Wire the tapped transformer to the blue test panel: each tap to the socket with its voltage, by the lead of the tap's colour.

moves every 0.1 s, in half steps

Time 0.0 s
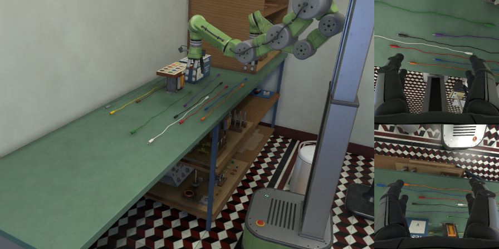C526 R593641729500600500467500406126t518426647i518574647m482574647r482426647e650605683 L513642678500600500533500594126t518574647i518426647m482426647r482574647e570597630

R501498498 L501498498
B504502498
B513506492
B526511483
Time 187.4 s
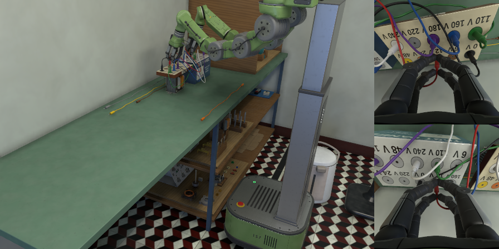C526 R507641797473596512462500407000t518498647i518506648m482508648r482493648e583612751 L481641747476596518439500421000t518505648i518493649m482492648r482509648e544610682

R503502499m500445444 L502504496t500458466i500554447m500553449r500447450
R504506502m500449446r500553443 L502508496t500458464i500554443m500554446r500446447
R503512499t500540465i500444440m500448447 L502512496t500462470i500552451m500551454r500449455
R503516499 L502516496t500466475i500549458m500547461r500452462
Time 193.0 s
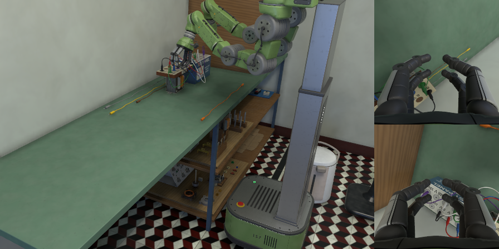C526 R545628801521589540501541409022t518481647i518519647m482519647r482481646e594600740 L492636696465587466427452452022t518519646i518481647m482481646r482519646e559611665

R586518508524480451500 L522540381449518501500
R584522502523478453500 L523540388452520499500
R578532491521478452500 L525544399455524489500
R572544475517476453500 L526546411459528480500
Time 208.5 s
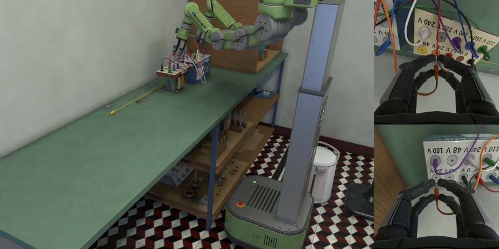C526 R523633826474596514454500411003t518490646i518510646m482511647r482490647e588605766 L488633757471595506478500402003t518509647i518490647m482489647r482511647e548599692

Lr500476488e501470498
hold
Lm500526486
R502498496m500468481 L502500496
R502510496499500502500 L502514496498500499500
R503526499r500531482 L501530498497500501500
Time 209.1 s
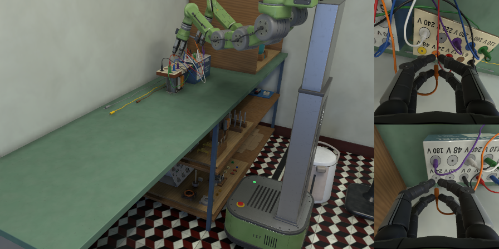C526 R523635826474596513454500411003t518490646i518510646m482511647r482489647e589605766 L488635757471596506478499402003t518509647i518490647m482489647r482511647e548599692

R503534499497500501500 L503538499497500503500
R503534499497500501500 L503540499495500502500m500527486r500475488
R503526499m500467481 L501530498r500475487
R502516496 L502518496
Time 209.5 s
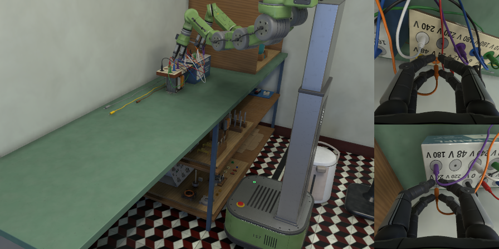C526 R523641827473596512454498411003t518490646i518510646m482511647r482489647e590609766 L488643758470595503478496403003t518509647i518490647m482489647r482511647e549600693

R502508496 L502508495m500527485
R502506496 L502506495
R501504498m500467480 L500506496r500474487
R498504499 L497506497
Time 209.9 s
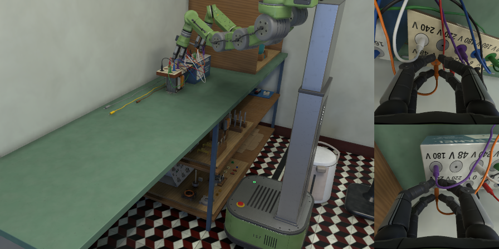C526 R523643826473596512454498411003t518490646i518510646m482510647r482489647e590609766 L488645758470595503478496402003t518509647i518490647m482489647r482511647e549601692

R498504499r500532481 L497504497m500528485
R499502497 L499502497
R502504496 L502504496r500474486
R502504495 L504504495r500473486
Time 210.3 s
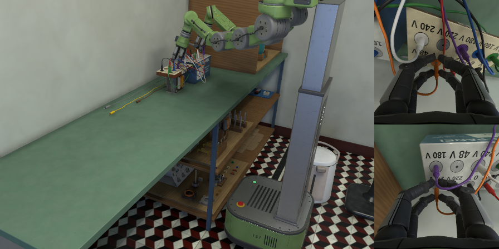C526 R523644827473596512454498411003t518490646i518510646m482510647r482489647e590610766 L488646758470595503478496402003t518509647i518490647m482489647r482511647e549601693

hold
R502502496 Lm500528485
Rm500466480 Lm500528484
Lm500529484
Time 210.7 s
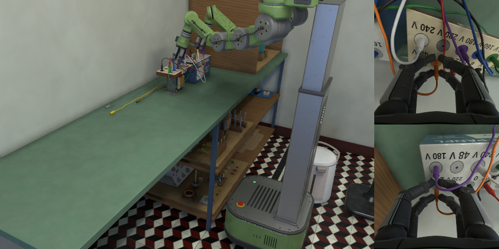C526 R523644826473596512454498411003t518490646i518510646m482510647r482489647e590610766 L488646758470595503478496402003t518509647i518490647m482489647r482511647e549601692

hold
R502506496 L502506496
R502510496m500466479r500533480 L502510496r500472485
R502514496 L502514496
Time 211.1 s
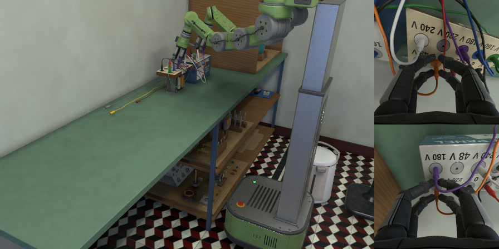C526 R523645826473596512454498411003t518490646i518510646m482510647r482489647e590610765 L488646758469595503478496402003t518509647i518490647m482489647r482511647e549601692

R501512498 L502516496
R501512498 L502516495
R501510498t500502500i500498500m500478489r500521490 Lt500497499i500503499m500519491r500483492
R501508498t500505500i500495500m500493498r500507498 L502508496t500494500i500506500m500506498r500495498
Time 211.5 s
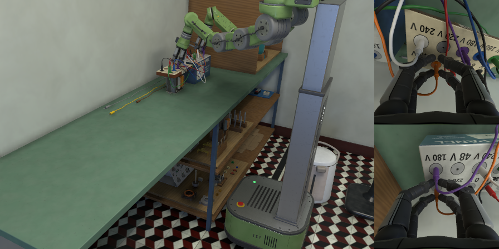C526 R523646826473595513454499411002t518491646i518509646m482510647r482489647e590611765 L488647758469595503478497402001t518508647i518491647m482489647r482511647e549602692

R501506498m500498499r500502499 L502506496m500502500r500498500
R502504496t500505500i500495500m500499500r500502500 L502504496t500495500i500505500m500501500r500499500
R502502496t500496500i500503500 Lt500503500i500498499m500502500r500497500
Rt500491499i500508499m500504499r500497499 Lt500510499i500491498m500497499r500502499
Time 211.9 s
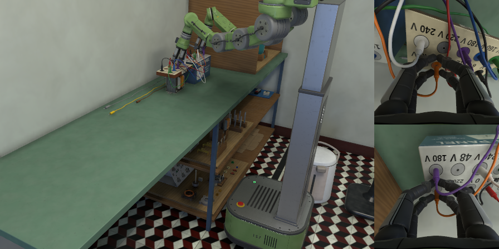C526 R523646826473596512454498411000t518492647i518508647m482512647r482488647e590611765 L488648758470595503478496402000t518507648i518492647m482488648r482512647e549602692

Rt500491499m500504499r500496499 L502498495t500512498i500490498m500496499r500503499
Rm500504499r500496499 Lt500511498i500493499
Lt500507498i500497500r500503499
Rm500501500r500499500 Lt500504499r500501500
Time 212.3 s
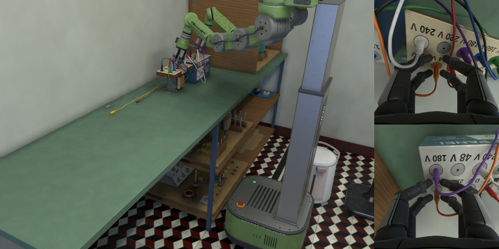C526 R523646826473596512454498411014t518485646i518515646m482516646r482484646e590611765 L488648758470595503478496402019t518519645i518484646m482485646r482515646e549602692

Lt500502500
Lt500500501
Lt500498501
Lt500497501
Lt500497501
Lt500497501
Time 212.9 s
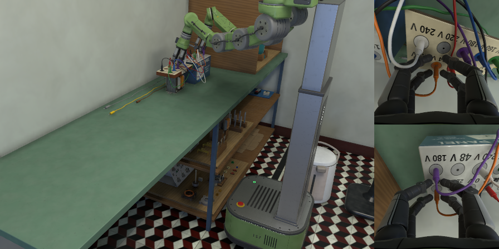C526 R523646826473596512454498411014t518485646i518515646m482516646r482484646e590611765 L488648758470595503478496402017t518517646i518484646m482484646r482515646e549602692

hold
hold
Lt500499500
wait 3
Lt501500500
hold
hold
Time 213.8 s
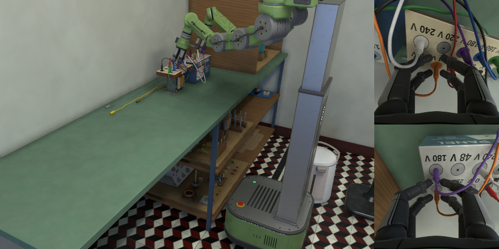C526 R523646826473596512454498411014t518485646i518515646m482516646r482484646e590611765 L488648758470595503478496402014t519515647i518484646m482484646r482515646e549602692

R499476497503500499500 L499472497505500498500
R498458499 L497450501508500497500
R497464497503500499500 L498458499t499500500
L502486496
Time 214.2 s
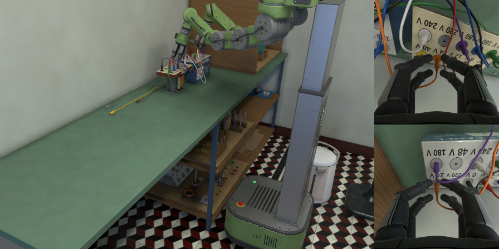C526 R523641827474596514454500411014t518485646i518515646m482516646r482484646e589608766 L487641759471596506478500402014t519515647i518484646m482484646r482515646e548600692

R502500496
hold
hold
Rt500502500i500498500m500498500r500502500 Lt500497500i500502500m500503500r500498500
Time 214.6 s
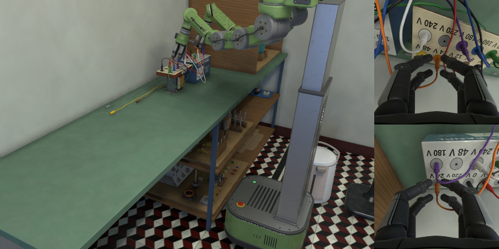C526 R523641827474596513454500411014t518485646i518515646m482516646r482484646e589608766 L487641759471596506478500402014t518515647i518484646m482484646r482515646e548600692

Rt500504500i500496500m500496500r500504500 Lt500495500i500504500m500505500r500496500
Rt500504500i500496500 Lt500495500
Rt500504500i500495500m500496500r500504500 Lt500495500i500504500m500505500r500496500
Rt500504500i500495500m500496500r500504500 Lt500495500i500504500m500505500r500496500
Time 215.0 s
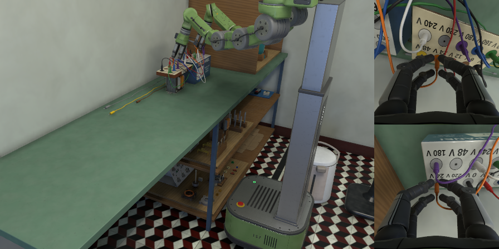C526 R523641827474596513454500411005t518489646i518511646m482512646r482488646e589608766 L487641759471596506478500402004t518509647i518488646m482490647r482511646e548600692

Rt500504500m500496500r500504500 Lt500495500i500504500m500505500r500496500
Rt500504500i500495500m500496500r500504500 Lt500495500i500504500m500505500r500496500
Rt500504500i500495500m500496500r500504500 Lt500495500i500504500m500505500r500495500
Rt500504500i500495500m500496500r500505500 Lt500495500i500505500m500506500r500495500
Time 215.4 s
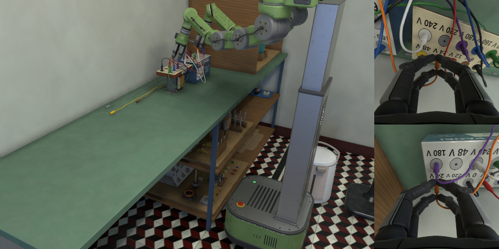C526 R523641827474596513454500411000t518493647i518507647m482508647r482492647e589608766 L487641759471596506478500402000t518504648i518491647m482493648r482509647e548600692

Rt500505500i500494500m500495500r500505500 Lm500507499r500494499
Rt500506500i500493499m500495500r500506500 Lt500496499i500507499r500493499
Rt500506499m500493499r500507499 Li500508499m500503499r500497499
Rm500492499r500503499 Lm500503498
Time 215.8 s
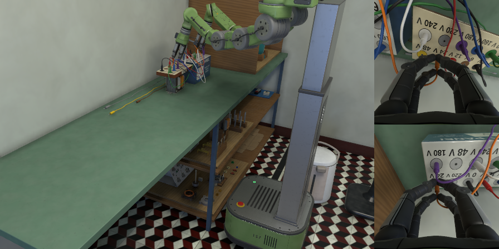C526 R523641827474596514454500411000t518495648i518507649m482508648r482493648e589608766 L487641759471596506478500402000t518504648i518492649m482493649r482509648e548600692

Rt500510496i500486494m500488495r500512495 Lt500492496i500510495m500511495r500489495
Rt500523487i500467480m500469481r500531481 L501502494t500478487i500529482m500531482r500470483
R502504496t500536473i500451458m500454460r500548460 L501502494t500465474i500546462m500547461r500453463
R502506496t500543462i500444439m500447443r500554442 L502506495t500457462i500554444m500555442r500445444
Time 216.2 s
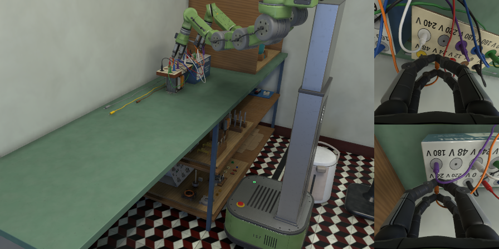C526 R523641827474596514454500411000t518497647i518506649m482504647r482496647e589608766 L487641758471596506478500402000t518502647i518493648m482496647r482506647e548600692

R502510496 L502510495
R502514496t500541464r500552444 L502516495t500459464m500552444
R501520498t500540465 L502520496r500448446
R501526498 L502526496
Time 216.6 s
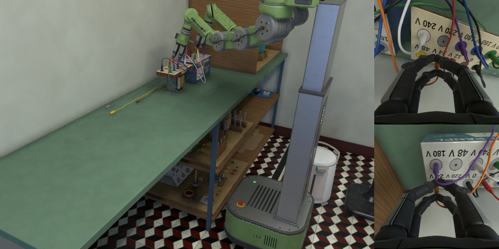C526 R523641826473595514454500411000t518499646i518507649m482505647r482495647e589609765 L488641758470595507478500402000t518501646i518493647m482497646r482506646e548601692

R501530498 L501532498
R498532499m500448445 L501536498m500552445
R498532499 L502540496
R498538499 L499540497
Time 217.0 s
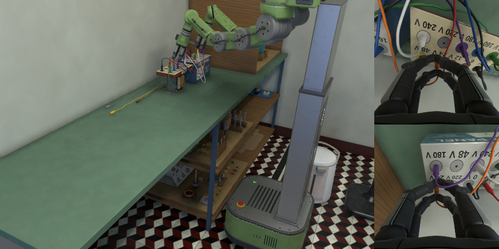C526 R523642826472595515454501411000t518499646i518507649m482505647r482495647e590610765 L488643758469595508478501402000t518501646i518493647m482497646r482506646e548601692

L499538497
hold
R497538501
hold
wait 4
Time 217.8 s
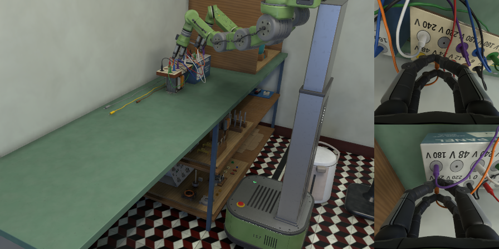C526 R523643826471594516454501411000t518499646i518507649m482505647r482495647e590611765 L488643758468595508478501402000t518501646i518493647m482496646r482506646e548602692

R497528501 L499528497
R497518501 L499518497
R497510501 L499510497
R498504499t500539466i500444441m500449446r500552446 L499504497t501460465i500553445m500551446r500448447
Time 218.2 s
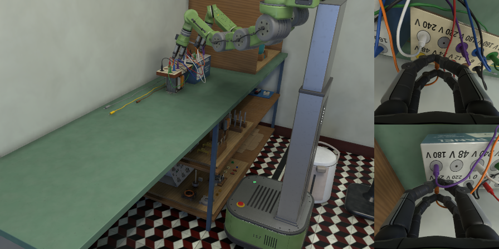C526 R523642826473595514454500411000t518499646i518507649m482505647r482495647e590610765 L488643758470595507478500402000t518501646i518493647m482497646r482506646e548601692

R498502499t500529477i500453459m500458463r500543463 Lt500470477i500545462m500542463r500457464
Rt500507493i500480486m500484488r500516488 L500504496t500493493i500519488m500515489r500483489
Rt500489500i500505497m500507499r500492499 Lt500512499i500495498m500491499r500506499
Rt500488501i500510499m500511500r500488500 Lt500513500i500492499m500487500r500510500
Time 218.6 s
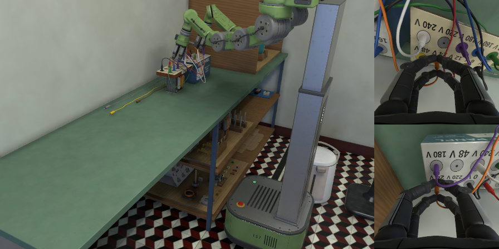C526 R523643827474596513454500411000t518493645i518507646m482507645r482494644e589609766 L487643758471596506478500402000t518507645i518493645m482493645r482507645e548601692

Rm500512501r500487501 Li500491501m500487501r500512501
Ri500507501m500511501r500488502 Lr500511502
Rm500504501r500496501 Lm500497501
Rm500500501r500501501 Lm500501500r500505501
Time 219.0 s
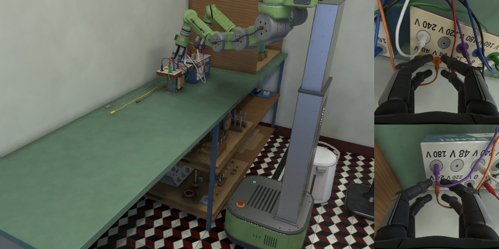C526 R523643827474596513454500411014t518485647i518515647m482518646r482482646e589609765 L487643758471596506478500402014t518515646i518485647m482483646r482518646e548601692

Lr500503501
Rm500498500 Lm500501500r500502501
Lr500501501
Lr500500501
R502496496 L502496496r500499500
R504476495 L504476495r500499500
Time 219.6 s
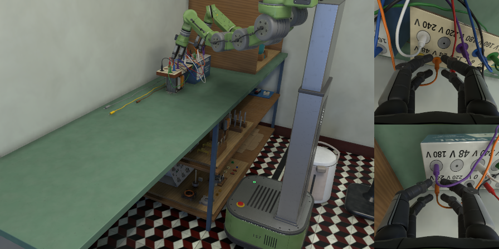C526 R523643827474596513454500411014t518485647i518515647m482516647r482485647e589609765 L487643758471596506478500402014t518515646i518485647m482485646r482518647e548601692

R508452492t500498500i500502500m500502500r500498500 L510454493t500503500i500496500m500497500r500502500
R513436490t500496500i500504500m500504500r500496500 L514438493t500504500m500496500
R516430489t500498500i500502500m500502500r500498500 L516432489r500502500
R519432487502498496500t500497500i500504500m500503500r500497500 L514432482r500500499
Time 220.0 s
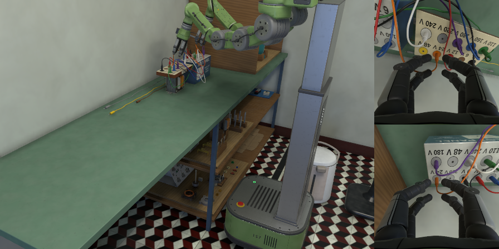C526 R525631826474596514454500411020t518482647i518518647m482518647r482482647e589605766 L489632758471596506478500402021t518519646i518482647m482482646r482519647e548598693

R521442483505494493500i500502500 L514444469
R527468475509486489500i500502500 L508466442499500502500
R532488468512480483500 L502488418498500504500
R537504462513476480500 L497506398497500503500
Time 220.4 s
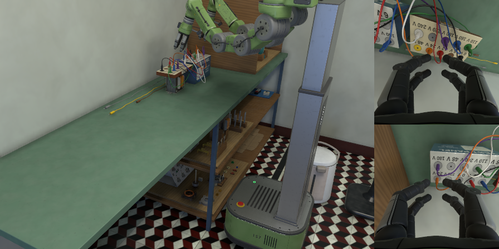C526 R530624822479596517462508408023t518480647i518520647m482520647r482480647e590603763 L491624748470595507478500402022t518519646i518481647m482481646r482519646e549603688

R539508462517474477500 L496512391497500503500
R539512462517472477500 L496516386497500503500
R539514462517472477500 L496516386496500505500
R539514462517474477500 L495516388494500504500
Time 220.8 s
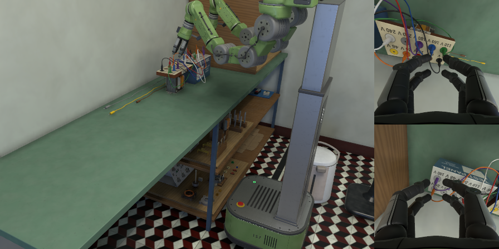C526 R538626814490596526483524404024t518480647i518520647m482520647r482480647e594606754 L490627725467594506477498403022t518519646i518481647m482481646r482519646e551613674

R539514462518474475500 L495516388494500504500
R539512462518474475500 L496516386
R537512462515474476500 L496516386497500503500
R537512462517474477500 L494516386496500505500
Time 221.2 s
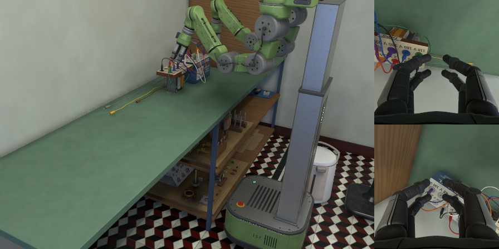C526 R545629808499593536504536407024t518480647i518520647m482520647r482480647e599611744 L489629706465594504477496403022t518519646i518481647m482481646r482519646e555620660

R537514462517474477500 L494518386
R537514462517474477500 L495516388497500503500
R537514462517474477500 L494516390497500503500
R537514462517474477500 L495516388496500505500
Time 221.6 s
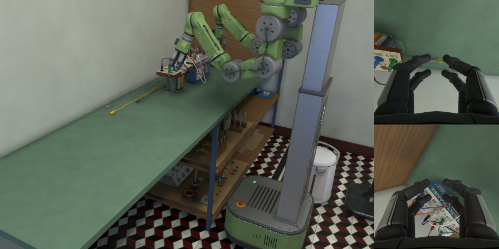C526 R554632800507587549531545416024t518480647i518520647m482520647r482480647e606616734 L487633680462592503477494403022t518519646i518481647m482481646r482519646e560626647

R536514463517474477500 L497516389497498503500
R533516464515474476500 L499518390
R531516465515474476500 L501520393499496497500
R521520472512472477500 L501520393498496495500
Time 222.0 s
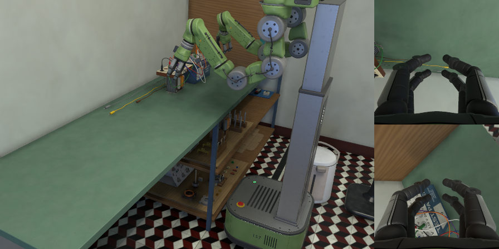C526 R561635793510579560553547430024t518480647i518520647m482520647r482480647e616622725 L486637657461592502478493403022t518519646i518481647m482481646r482519646e564631637

R513524480510472478500 L503520394498494495500
R504528486507470479500 L503522394500494496500
R499532488507470479500 L503522394501494494500
R496534489507470479500 L504522392501494494500
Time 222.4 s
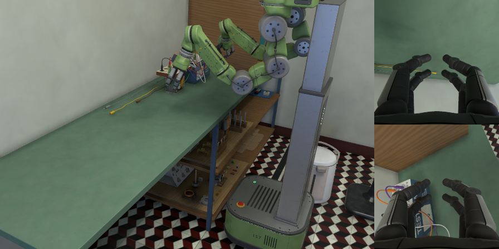C526 R561640789508574567574541446024t518480647i518520647m482520647r482480647e622626721 L486641635465594501481494402022t518519646i518481647m482481646r482519646e566633629

R496532489507470479500 L504522392501494494500
R496530489505468478500 L503520394500494496500
R496530489505468478500 L503520394501494494500
R496532489507468479500 L504522392499496493500
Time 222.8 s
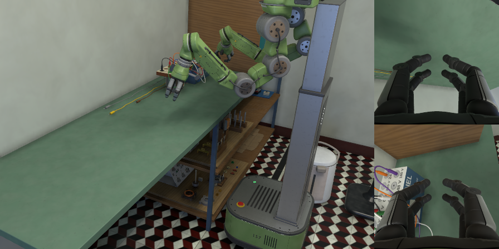C526 R560647787504570572589530467024t518480647i518520647m482520647r482480647e626629719 L487646613469595501484496401022t518519646i518481647m482481646r482519646e566634623

R497532488507468479500 L503520394498496495500
R497532488506468481500 L503520399500494496500
R496534489506470481500 L504518401500494496500
R496536489506472481500 L504516412
